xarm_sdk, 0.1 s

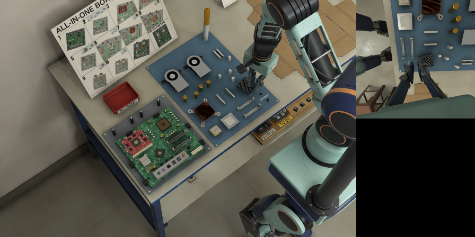R 376 -53 89, 0 0 -100, 97 24 0, 13. Base. Camera -184 678 1521, 38 -27 -88, -61 -80 -2
arm.set_servo_cartesian([376.2, -52.6, 88.9, 179.9, 0.1, 103.6])
arm.set_gripper_position(80)
base.move(0.0, 0.0, 0.0)

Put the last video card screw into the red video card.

arm.set_servo_cartesian([366.8, -83.8, 74.2, 180.4, 0.3, 93.2])
base.move(0.1, 0.1, 0.0)
